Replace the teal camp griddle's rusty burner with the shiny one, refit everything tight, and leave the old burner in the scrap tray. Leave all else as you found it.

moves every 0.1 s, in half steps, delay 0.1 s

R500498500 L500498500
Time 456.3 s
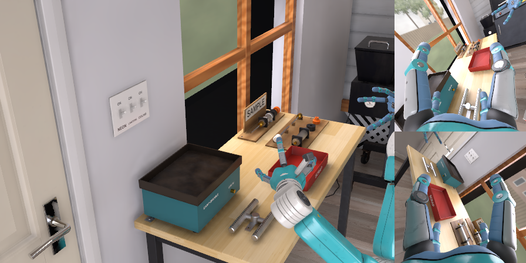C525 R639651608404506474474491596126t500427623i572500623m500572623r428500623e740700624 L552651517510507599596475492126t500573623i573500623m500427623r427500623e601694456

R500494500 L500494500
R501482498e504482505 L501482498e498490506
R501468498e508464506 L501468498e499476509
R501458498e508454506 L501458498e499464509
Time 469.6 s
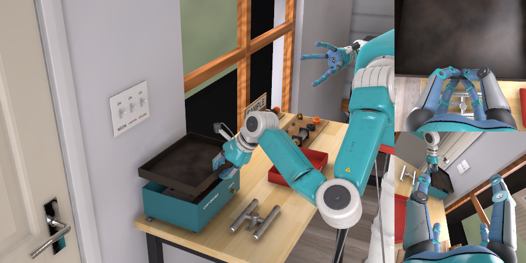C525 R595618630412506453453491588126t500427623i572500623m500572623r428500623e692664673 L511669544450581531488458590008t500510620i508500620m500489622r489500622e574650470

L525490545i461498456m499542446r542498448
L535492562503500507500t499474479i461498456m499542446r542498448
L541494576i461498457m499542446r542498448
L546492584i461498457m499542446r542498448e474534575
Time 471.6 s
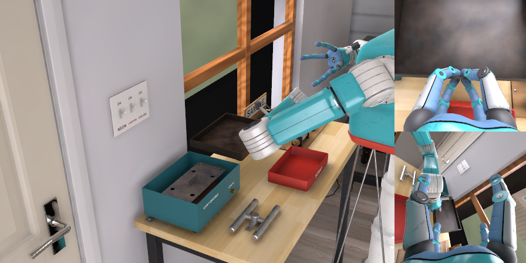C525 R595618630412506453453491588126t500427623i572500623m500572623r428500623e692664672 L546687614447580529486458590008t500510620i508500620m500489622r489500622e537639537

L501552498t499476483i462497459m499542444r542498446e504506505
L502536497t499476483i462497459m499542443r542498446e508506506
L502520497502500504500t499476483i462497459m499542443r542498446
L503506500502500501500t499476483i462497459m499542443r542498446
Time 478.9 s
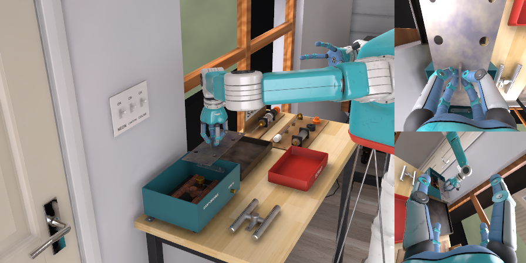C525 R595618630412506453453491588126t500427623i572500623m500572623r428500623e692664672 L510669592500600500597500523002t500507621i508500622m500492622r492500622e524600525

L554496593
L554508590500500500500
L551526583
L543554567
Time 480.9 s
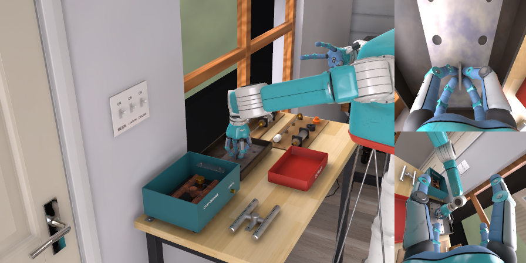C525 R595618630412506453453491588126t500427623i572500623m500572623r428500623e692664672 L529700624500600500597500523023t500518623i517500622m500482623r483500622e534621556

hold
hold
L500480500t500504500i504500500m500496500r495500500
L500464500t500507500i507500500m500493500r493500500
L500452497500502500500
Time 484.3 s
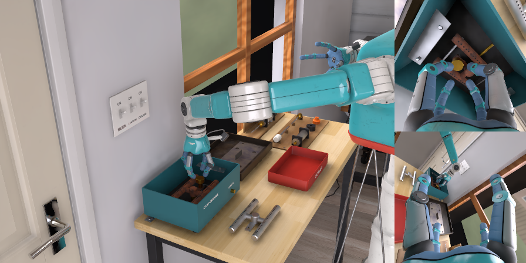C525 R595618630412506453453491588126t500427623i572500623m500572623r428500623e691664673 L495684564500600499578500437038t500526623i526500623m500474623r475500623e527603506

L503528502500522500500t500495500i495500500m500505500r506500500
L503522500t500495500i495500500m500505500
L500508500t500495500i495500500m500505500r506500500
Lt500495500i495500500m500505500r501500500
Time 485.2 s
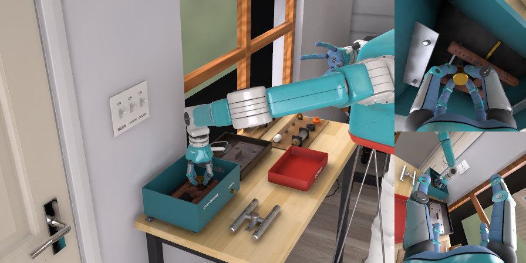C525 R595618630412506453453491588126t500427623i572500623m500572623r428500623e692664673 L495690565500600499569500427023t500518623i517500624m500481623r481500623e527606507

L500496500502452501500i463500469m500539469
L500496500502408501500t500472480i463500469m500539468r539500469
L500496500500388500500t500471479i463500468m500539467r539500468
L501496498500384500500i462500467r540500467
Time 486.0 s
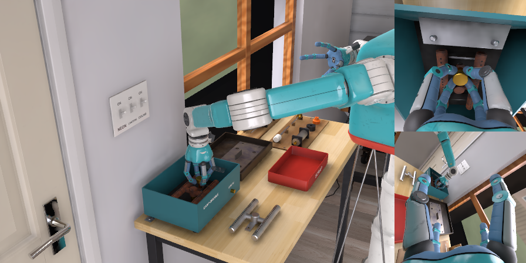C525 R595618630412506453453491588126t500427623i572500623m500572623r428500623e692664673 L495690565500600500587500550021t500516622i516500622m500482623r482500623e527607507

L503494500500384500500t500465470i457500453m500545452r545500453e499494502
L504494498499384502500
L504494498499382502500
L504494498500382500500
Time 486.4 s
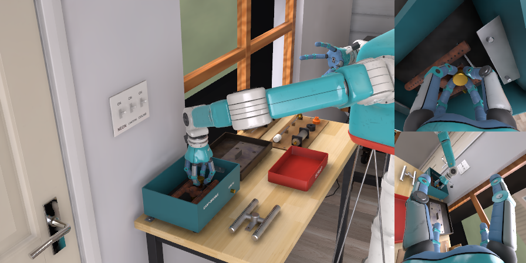C525 R595618630412506453453491588126t500427623i572500623m500572623r428500623e692664673 L495690565500600500517500599020t500516622i516500622m500483622r483500622e527606507

L504494498500384500500
L504494501500384500500
L504494501500382500500
L504494501500382500500
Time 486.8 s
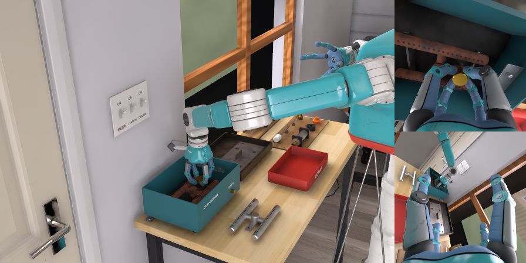C525 R595618630412506453453491588126t500427623i572500623m500572623r428500623e692664673 L495690565500600500435500576020t500516622i516500622m500483622r482500622e527607507

L504494501500384500500
L504494501500384500500
L504494501500384500500
L503494502500382500500e499498502
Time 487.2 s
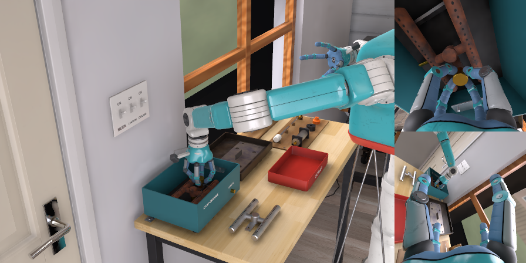C525 R595618630412506453453491588126t500427623i572500623m500572623r428500623e692664673 L495690565500600500400500499020t500516622i516500622m500483622r482500622e527607506

L503494502500382500500
L503494502500382500500
L503494502500384500500
L503494502500384500500t500472479i462500467m500539467r539500468
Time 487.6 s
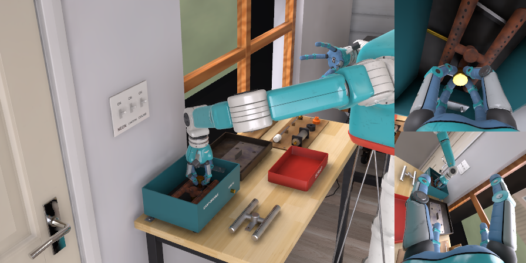C525 R595618630412506453453491588126t500427623i572500623m500572623r428500623e692664673 L495690565500600500437500422020t500516622i516500622m500483622r482500622e527607506

L502494501500382500500t500489494i484500492m500516492r516500492
L502494501500390500500t500501500i501500500m500499500r499500500e498498506
L502494501500432500500t500502500i502500500m500498500r498500500
L502496501500476500500t500503500i503500500m500497500r498500500
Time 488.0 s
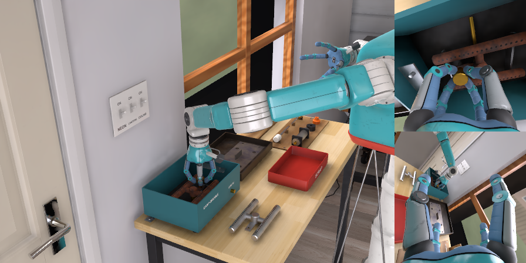C525 R595618630412506453453491588126t500427623i572500623m500572623r428500623e692664672 L495690565500600500513500401024t500518623i518500623m500481623r480500623e527607506

Lt500503499i503500499m500497499r497500499
Lt500504500i505500500m500496500r497500500
Lr497500500
L501498498500526500500
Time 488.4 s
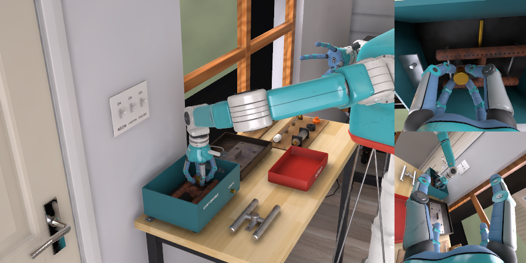C525 R595618630412506453453491588126t500427623i572500623m500572623r428500623e692664672 L495690565500600500517500402032t500523623i522500623m500478623r477500623e527607506

L501498498500572500500
L501498498500606500500
L501498498500616500500
L501496498500618500500
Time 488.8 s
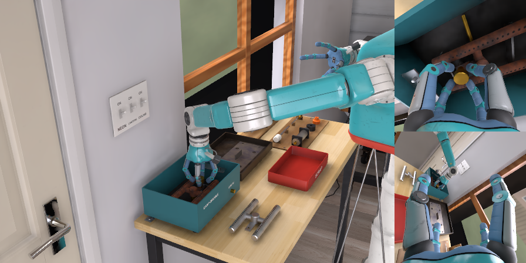C525 R595618630412506453453491588126t500427623i572500623m500572623r428500623e692664672 L495690565500600500471500404034t500524623i524500623m500477623r476500623e527607506

L501496498500618500500
L501498498500618500500
L500498500500618500500
L500498500500618500500
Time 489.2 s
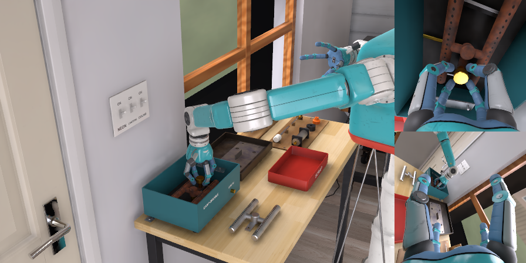C525 R595618630412506453453491588126t500427623i572500623m500572623r428500623e692664672 L495690565500600500404500472034t500524623i524500623m500476623r476500623e527607506

L500496500500618500500e499492502
L501496498500618500500
L501496498500618500500
L501498498500618500500
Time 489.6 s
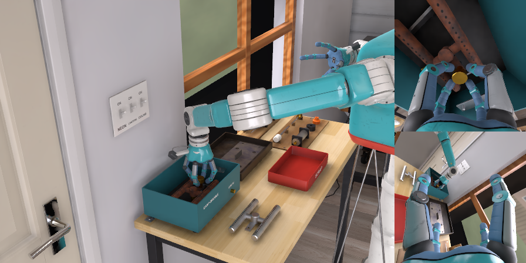C525 R595618630412506453453491588126t500427623i572500623m500572623r428500623e692664673 L495690565500600500417500556034t500524623i524500623m500476623r476500623e527606507

L501498498500618500500
L501498498500618500500
L501498498500618500500
L500496500501618498500
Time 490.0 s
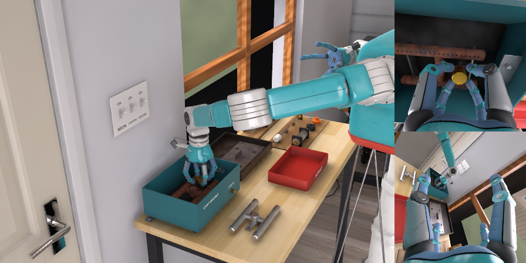C525 R595618630412506453453491588126t500427623i572500623m500572623r428500623e692664673 L495690565500600500491500600034t500524623i524500623m500476623r476500623e527607507

L500496500501618498500
L501498498500618500500
L501498498500618500500e500494500
L501498498500618500500
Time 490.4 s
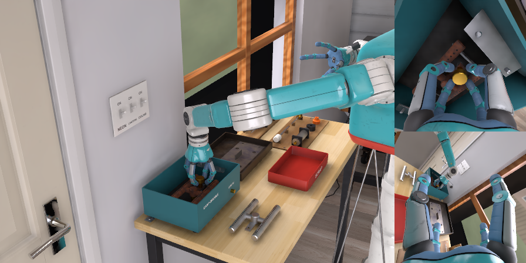C525 R595618630412506453453491588126t500427623i572500623m500572623r428500623e692664673 L495690565500600500571500570034t500524623i524500623m500476623r476500623e527606507

L500496500500618500500
L501498498500618500500
L503498500500618500500
L503498500500618500500
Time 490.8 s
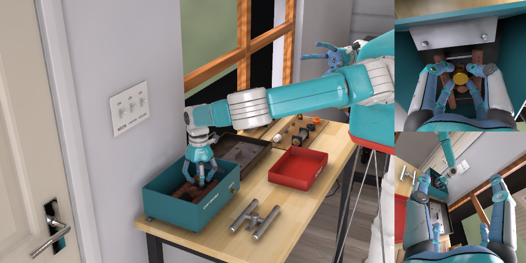C525 R595618630412506453453491588126t500427623i572500623m500572623r428500623e692664673 L495690565500600500599500490034t500524623i524500623m500476623r476500623e527606507

L500496500500618500500
L500496500501598498500t500495500i496500500m500504500r505500500
L501498498500560500500
L501498498500528500500i496500500m500504500r505500500
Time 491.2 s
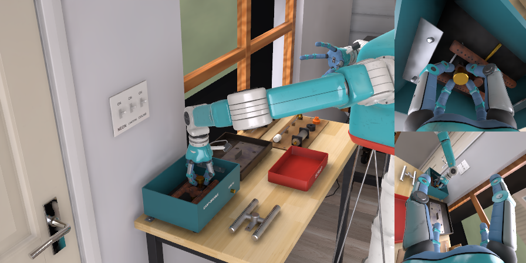C525 R595618630412506453453491588126t500427623i572500623m500572623r428500623e692664673 L495690565500600500564500423031t500522623i522500623m500478623r477500623e527606507

Lt500495500i495500500m500504500r505500500
Lt500497500m500504500r500500499
Lt500501500i495500500m500499500
Lt500492496i490500495m500511495r513500494
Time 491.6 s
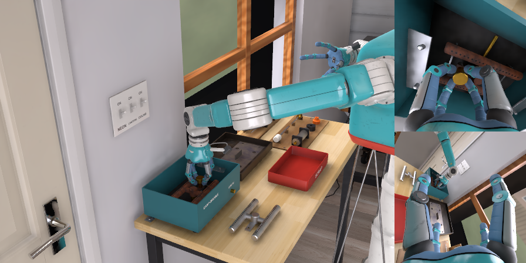C525 R595618630412506453453491588126t500427623i572500623m500572623r428500623e692664673 L495690565500600500559500419025t500519624i518500624m500480624r479500623e527606507

L500498500500472500500t500477487i471500481m500530481r532500481e498494506
L500498500500426500500t500471480i463500470m500538470r540500470
L502496501500392500500i464500471m500536472r538500472
L503496500500382500500t500473481
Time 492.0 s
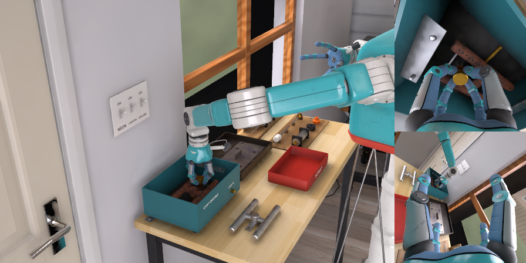C525 R595618630412506453453491588126t500427623i572500623m500572623r428500623e692664672 L495690565500600500589499455021t500517622i516500622m500482622r482500622e527606507

L501496498500380500500
L501496498499382502500
L503496500499380502500
L503496500500380500500
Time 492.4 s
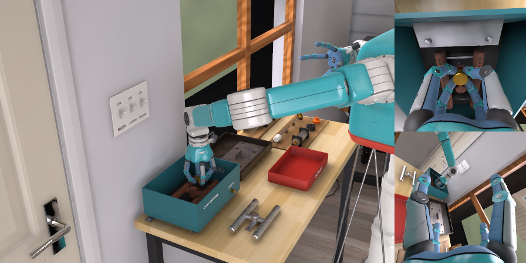C525 R595618630412506453453491588126t500427623i572500623m500572623r428500623e692664672 L495690565500600499595500530021t500517622i516500622m500482622r482500622e527606507

L503496500500380500500t500472480i463500468m500538469r539500469
L503494500500380500500t500469476i460500462m500541463r542500463
L503494500500380500500t500467472i458500456m500543457r544500457
L503494500500380500500t500466470i457500453m500544454r545500454e499494502
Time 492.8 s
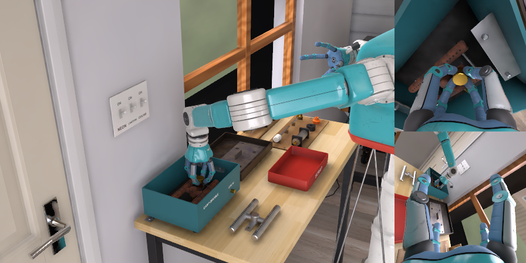C525 R595618630412506453453491588126t500427623i572500623m500572623r428500623e692664672 L495690565501600500525500597020t500516622i516500622m500483622r482500622e527607507

L503494500500380500500i457500454r545500455
L503494500500380500500t500466471
L504494501499380502500
L504494501499380502500
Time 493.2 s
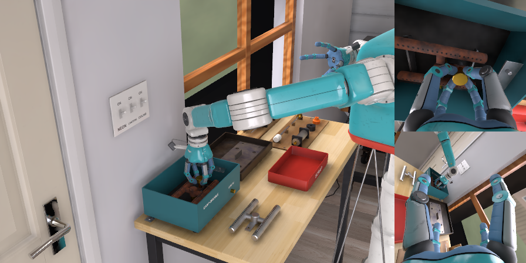C525 R595618630412506453453491588126t500427623i572500623m500572623r428500623e692664672 L495690565500600500440500580020t500516622i516500622m500483622r483500622e527606507

L504494501502380501500
L504494501502380501500
L504494501500380500500
L504494501500380500500
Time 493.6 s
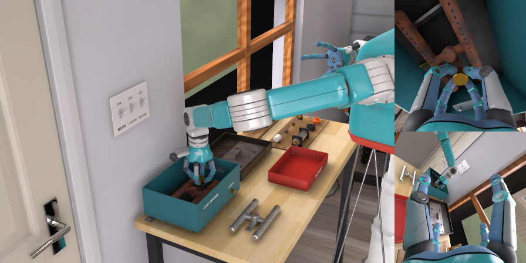C525 R595618630412506453453491588126t500427623i572500623m500572623r428500623e692664672 L495690565500600500400500502020t500516622i516500622m500483622r483500622e527607506

L503494502500380500500
L503494502500382500500e499496502
L503494502500380500500
L503494502500380500500
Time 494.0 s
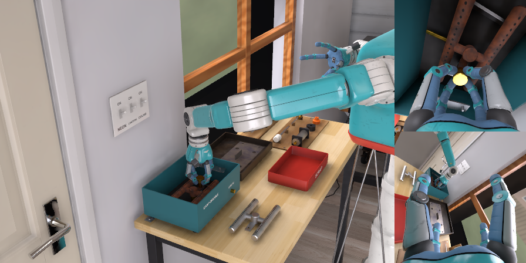C525 R595618630412506453453491588126t500427623i572500623m500572623r428500623e692664673 L495690565500600500436500424020t500516622i516500622m500483622r483500622e527607506

L503494502500380500500t500480488i472500481m500528482r528500482
L502494501500380500500t500501500i499500500m500501500r501500500
L502494501500408500500t500501500i501500500m500499500r499500500
L502496501500456500500t500502500i502500500m500498500r498500500
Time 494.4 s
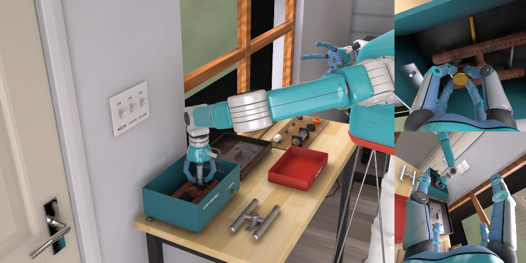C525 R595618630412506453453491588126t500427623i572500623m500572623r428500623e692664673 L495689565500600500512500401025t500519623i518500623m500481623r480500623e527607506

L502496501500488500500t500502499i503500499m500497499r498500499
Lt500502499r498500499
hold
L501498498500526500500i501500500r499500500
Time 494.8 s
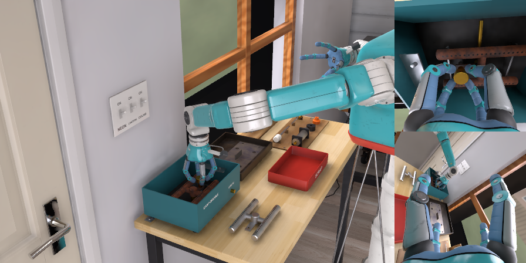C525 R595618630412506453453491588126t500427623i572500623m500572623r428500623e692664673 L495689565500600500518500402030t500522622i521500622m500479622r478500622e527607506

L501498498500574500500
L500498497500606500500
L501498498500616500500i502500500e500494500
L501498498500618500500m500499501
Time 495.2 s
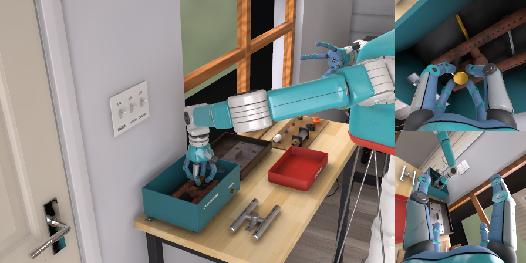C525 R595618630412506453453491588126t500427623i572500623m500572623r428500623e692664673 L495689565500600500451500413030t500522622i521500622m500478622r478500622e527607506

L501496498500618500500t500501501i502500501m500498501r499500501
L501498498500618500500t500502501
L501498498500618500500i501500501r499500501
L500498500500618500500i501500500r499500500
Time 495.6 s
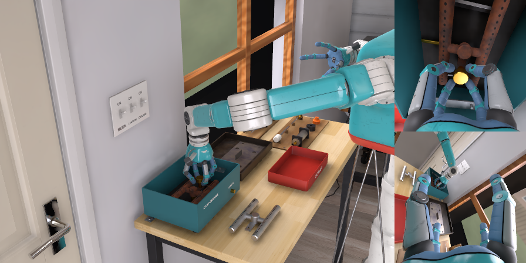C525 R595618630412506453453491588126t500427623i572500623m500572623r428500623e692664673 L495689565500600500402500483033t500523623i523500623m500477623r477500623e527607506

L500496500500618500500
L501496498500618500500
L501498498501618498500e500494500
L501498498501618498500t500501500
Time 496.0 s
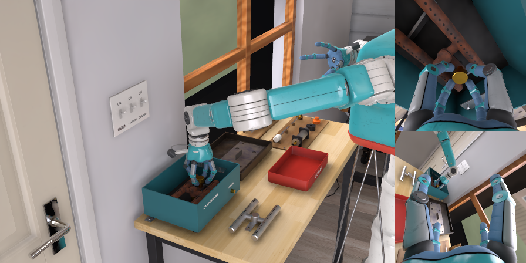C525 R595618630412506453453491588126t500427623i572500623m500572623r428500623e692664673 L495689565500600500424500565034t500523623i524500623m500477623r476500623e527606507

L500496500502618501500
L500496500502618501500
L501498498500618500500
L503498500500618500500
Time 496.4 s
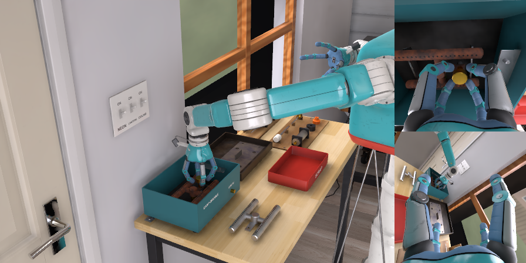C525 R595618630412506453453491588126t500427623i572500623m500572623r428500623e692664673 L495689565500600500502500600035t500524623i524500623m500477623r476500623e527606507

L502498501500618500500
L500496500500618500500
L501496498500618500500e500494500
L501498498500618500500
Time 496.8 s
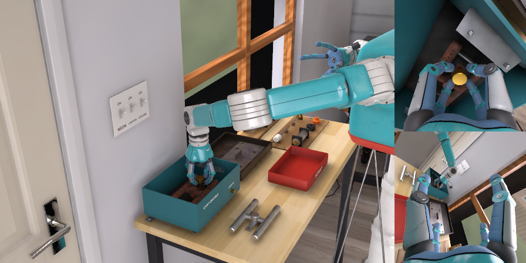C525 R595618630412506453453491588126t500427623i572500623m500572623r428500623e692664673 L495689565500600500579500562035t500524623i524500623m500477623r476500623e527606507

L501498498500618500500
L501498498500618500500
L501496498500618500500
L500496500500618500500
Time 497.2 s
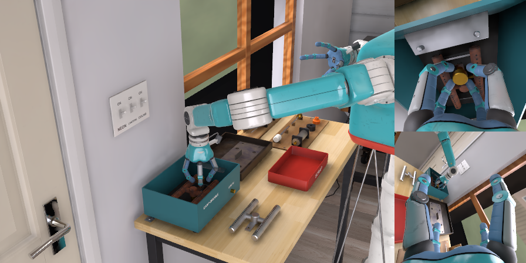C525 R595618630412506453453491588126t500427623i572500623m500572623r428500623e692664673 L495689565500600500598500478035t500524623i524500623m500477623r476500623e527606507

L500498500500618500500
L503498500500596500500t500496500i496500500m500504500r505500500
L503498500500558500500
L501496498500528500500t500496500i496500500m500504500
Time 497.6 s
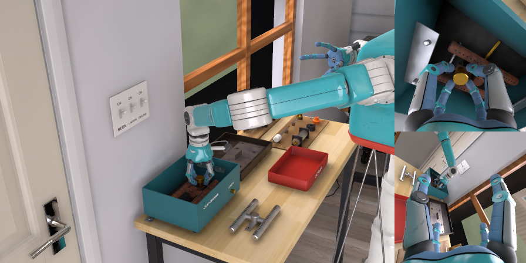C525 R595618630412506453453491588126t500427623i572500623m500572623r428500623e692664673 L495689565500600500562500422030t500522623i522500623m500479623r479500623e527606507

Lt500496500i496500500m500505500r505500500
Lt500496500i496500500r499500500
Lt500496500i496500500m500499500r499500500
Lt500499500i499500500m500503499r503500499
L500498500500474500500t500484491i477500486m500525485r527500485e498494506
